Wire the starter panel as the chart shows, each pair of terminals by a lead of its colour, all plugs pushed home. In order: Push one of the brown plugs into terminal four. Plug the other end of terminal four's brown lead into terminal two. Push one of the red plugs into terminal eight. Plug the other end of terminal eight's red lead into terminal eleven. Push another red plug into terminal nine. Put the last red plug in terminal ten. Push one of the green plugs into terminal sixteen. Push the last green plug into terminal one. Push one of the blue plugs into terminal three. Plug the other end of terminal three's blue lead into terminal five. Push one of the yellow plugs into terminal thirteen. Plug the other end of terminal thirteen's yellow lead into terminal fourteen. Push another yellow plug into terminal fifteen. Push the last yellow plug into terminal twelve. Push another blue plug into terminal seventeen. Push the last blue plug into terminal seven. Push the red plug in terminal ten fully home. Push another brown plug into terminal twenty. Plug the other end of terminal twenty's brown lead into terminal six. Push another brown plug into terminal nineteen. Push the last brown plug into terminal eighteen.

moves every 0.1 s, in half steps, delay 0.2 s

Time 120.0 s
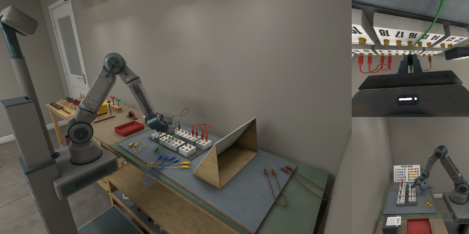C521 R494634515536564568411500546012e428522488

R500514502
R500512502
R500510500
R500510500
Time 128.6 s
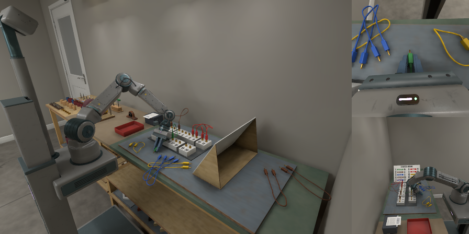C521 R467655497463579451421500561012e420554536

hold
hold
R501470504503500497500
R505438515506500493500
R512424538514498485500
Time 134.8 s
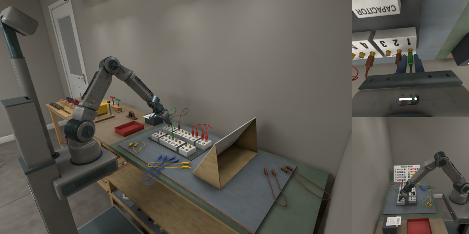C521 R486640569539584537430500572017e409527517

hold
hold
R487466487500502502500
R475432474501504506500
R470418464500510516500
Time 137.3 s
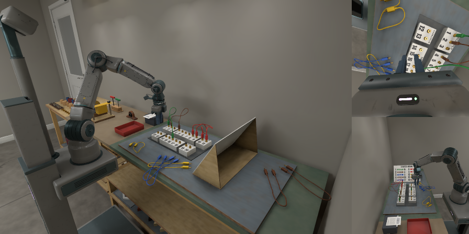C521 R474616511493599511542493590020e399520512

R498516440500534516500
R499518444502536517500
R498520450506536518500e548518499
R497522454508534516500e548518495
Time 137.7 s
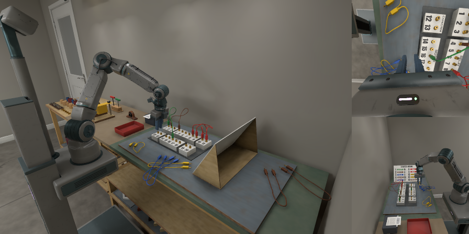C521 R474620499484598515565499576020e408523512

R496522456511534515500e548516489
R497522462513534513500
R498524465514534512500
R497526468516534512500
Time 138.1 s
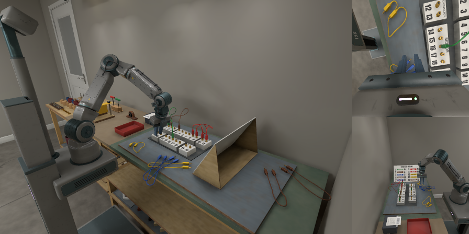C521 R473625490478594527582502557020e418526509

R497526470516534510500
R498528473519534509500
R500528475519534507500
R499528477519532505500
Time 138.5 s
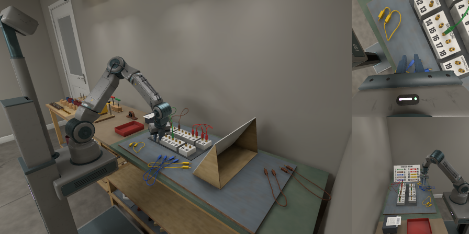C521 R473630483480588544593504535020e428529503

R499530479520532503500e542520469
R498530481520534501500e542522469
R500530484523534499500
R500528484521532499500
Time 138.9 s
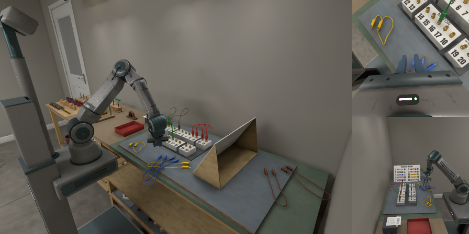C521 R473637479490579560599503512020e437533497

R500530484521532497500
R501530486519532496500
R501526486519528496500
R500520490515522495500
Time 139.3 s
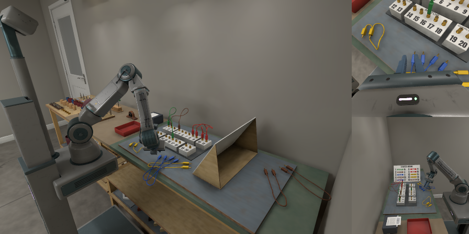C521 R473643475508569572599501488020e446538488

R499514494509516496500
R501508496505510497500
R500506498504506499500
R500504498502504499500
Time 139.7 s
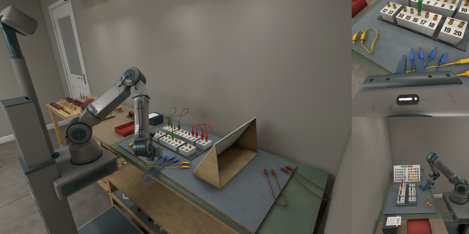C521 R473647474519562576597500476020e450541483

R500502500502502500500
R498500500502502500500
hold
hold
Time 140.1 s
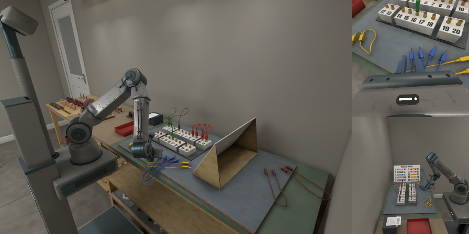C521 R473647473521561577596500474020e451542482

hold
R507518514500506500500e507514514
R512532528500510500500
R512534534
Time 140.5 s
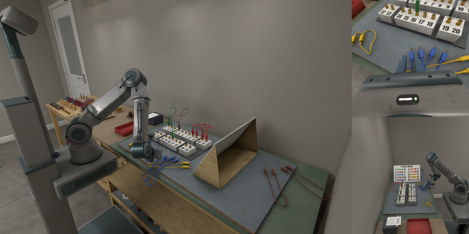C521 R473648474522560577596500472020e452543482

R508524525
R505518514498502500500
R502512507
hold
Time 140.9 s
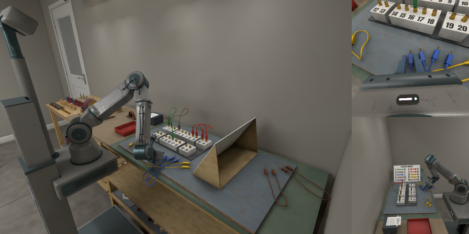C521 R475654480525561576595500469020e453547486

hold
R500504500500500500480
hold
hold
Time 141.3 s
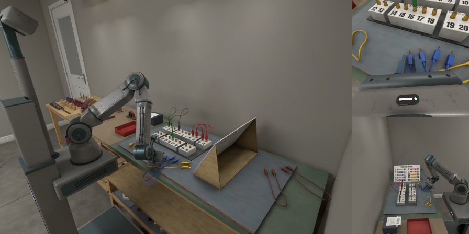C521 R475654480525560576595500468012e453547486

hold
hold
hold
R501470504498498501500
R504434509498496501500e452440513
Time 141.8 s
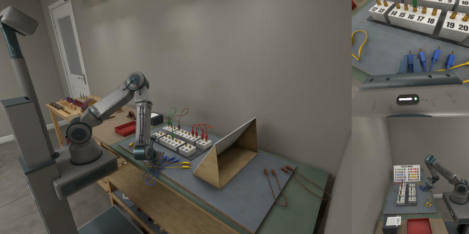C521 R475654480525560576595500468012e454547486

R503404513500496500500e431422514
R505398515500496500500
R506394516500494500500
R506394516
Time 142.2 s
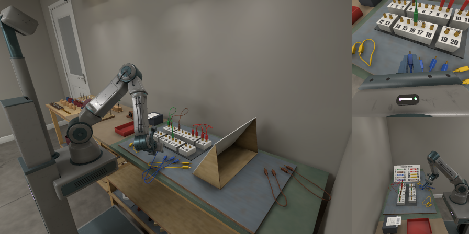C521 R476637482523561576596500471012e440532488

R506396516502496500500e412436491
R506396518502494500500e413444487
R507396520500494500500e412448481
R507396520500494500500e414454473
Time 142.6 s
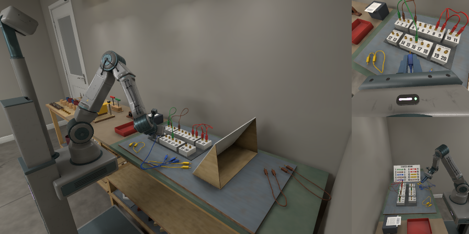C521 R478615486520561577597500475012e421518486

R507396522500494500500e419462468
R507398522500492500500
R507398524500492500500
R507396524500494500500
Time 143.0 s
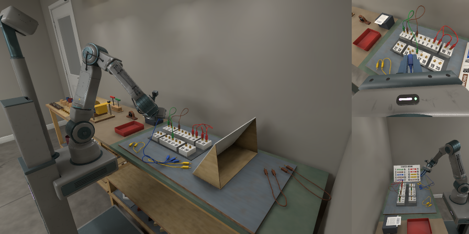C521 R479592490516562577598500479012e403509479

R505396522500494500500
R503396521502492500500
R501396521502492500500
R499396520500492500500
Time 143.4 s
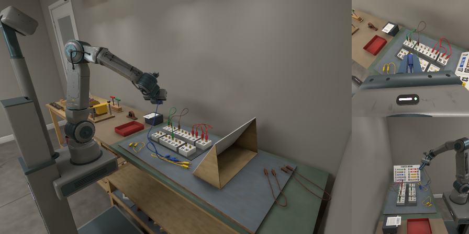C521 R480570495512562578599500484012e392505470

R496394518500492498500
R494396517500492500500
R494396517500492500500
R492396515500492500500
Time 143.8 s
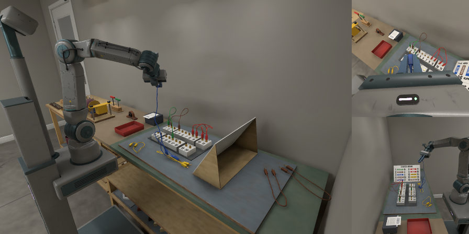C521 R479547499508562578599500490012e387505464

R492394515502492500500
R492398515502492500500
R494412515500492500500
R495430511
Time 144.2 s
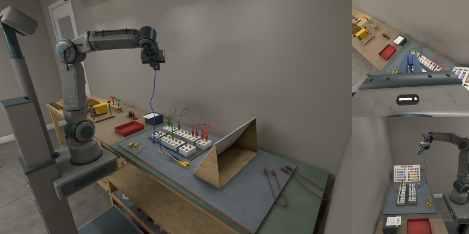C521 R477525502504562578600500495012e389505467

R496460507502496500500e515504522
hold
hold
hold
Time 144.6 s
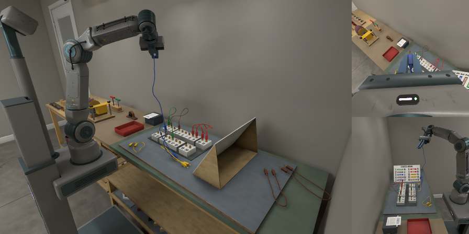C521 R476516504501562578600500498012e393506471

hold
hold
hold
hold
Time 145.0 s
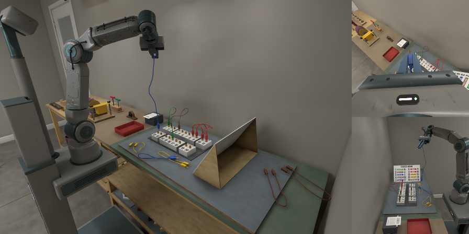C521 R476516504501562578600500498012e393506471

hold
hold
hold
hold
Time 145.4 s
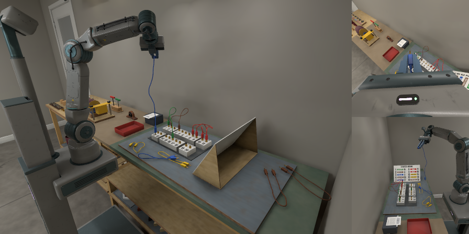C521 R476516504501562578600500498012e393506471

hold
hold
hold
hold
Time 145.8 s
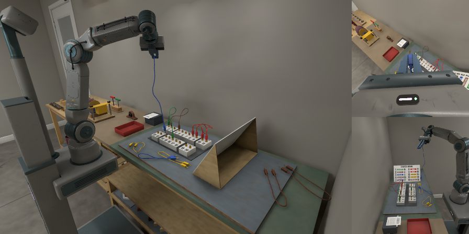C521 R476516504501562578600500498012e393506471

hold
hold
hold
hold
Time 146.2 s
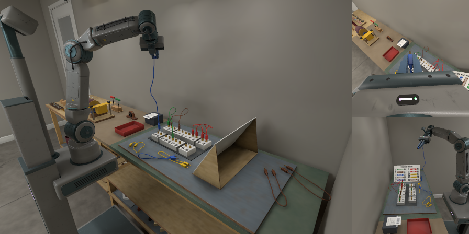C521 R476516504501562578600500498012e393506471

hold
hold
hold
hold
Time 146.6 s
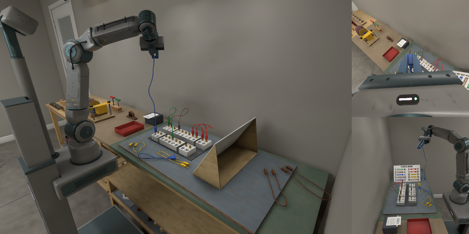C521 R476516504501562578600500498012e393506471

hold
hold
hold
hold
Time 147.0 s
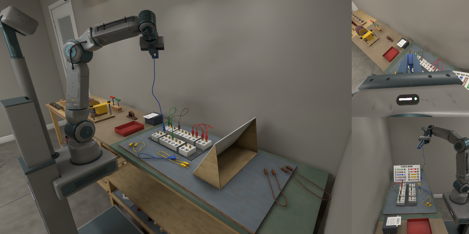C521 R476516504501562578600500498012e393506471

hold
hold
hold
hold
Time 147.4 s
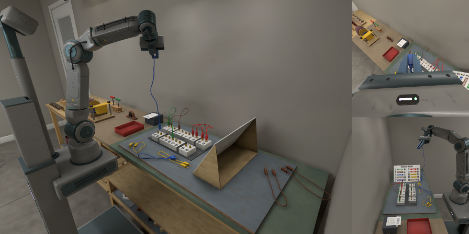C521 R476516504501562578600500498012e393506471

R492480508498496500500
R481468518494488499500
R465504533488478499500
R452556546484470498500
